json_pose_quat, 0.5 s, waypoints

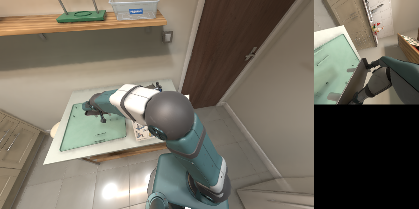R 295 629 274, 49 17 -85, -23 97 6, 67, tips 21 -14 122, 24 102 126, 6 35 76. Base. Camera 12 189 803, 59 13 -80, 21 -98 0
{"arm": {"position": [0.295, 0.629, 0.274], "rotation": [0.263, -0.103, 0.957, 0.060], "gripper": 0.067, "thumb": [0.021, -0.014, 0.122], "index": [0.024, 0.102, 0.126], "middle": [0.006, 0.035, 0.076]}, "base": [0.000, 0.000, 0.000]}

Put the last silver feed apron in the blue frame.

{"arm": {"rotation": [0.263, -0.103, 0.958, 0.060], "gripper": 0.096, "thumb": [0.019, -0.036, 0.109], "index": [0.025, 0.124, 0.115]}, "base": [0.000, 0.000, -0.248]}
